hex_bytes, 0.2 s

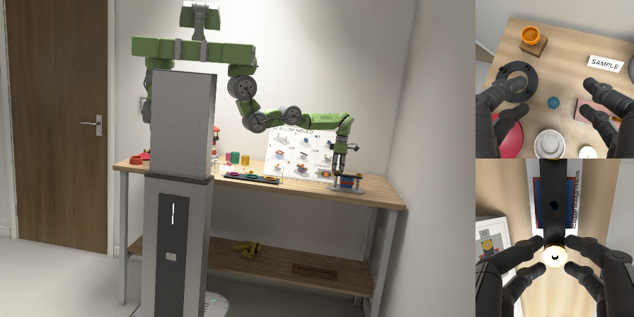R 550 441 1831, 0 100 0, -18 0 -98, 23, tips 19 -19 147, 18 19 147, -18 19 147, -18 -19 146. L -389 395 2258, -4 84 54, 100 3 2, 64, tips 18 40 147, 18 -40 146, -18 -40 146, -18 40 147. Base. Camera 544, 2 22 97, 100 -8 0

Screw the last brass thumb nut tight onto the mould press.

8058018017FA7F935BD188008008008008008008008008008008008008008008008008008007CC800800800800800800800800800800800800800800800
